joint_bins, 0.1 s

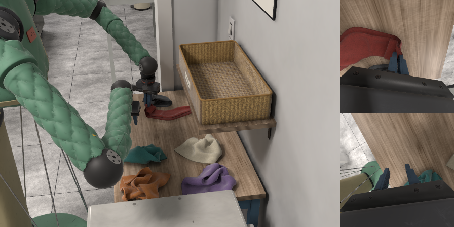R joints 46 40 -85 128 46 -70 11, 480 10 901, 9 37 -93, 97 -25 -1, 43. L joints 55 56 -90 115 61 -76 -53, 574 265 835, -7 3 -100, -89 44 7, 4. Torso joints 855. Base. Camera 496 -1549 1871, 9 85 -52, 99 -12 -3

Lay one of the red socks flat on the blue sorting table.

128 128 128 128 128 128 128 99 131 124 128 124 135 121 126 0 128 128 128 128
